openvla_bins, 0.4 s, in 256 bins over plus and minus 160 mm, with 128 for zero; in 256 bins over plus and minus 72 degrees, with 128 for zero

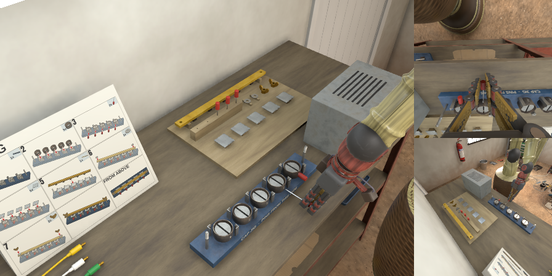R 269 167 1068, -21 58 79, -68 49 -54, 12. Base. Camera 1740, 0 -74 -67

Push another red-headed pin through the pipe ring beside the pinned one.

123 125 132 128 128 128 14 128 128 128
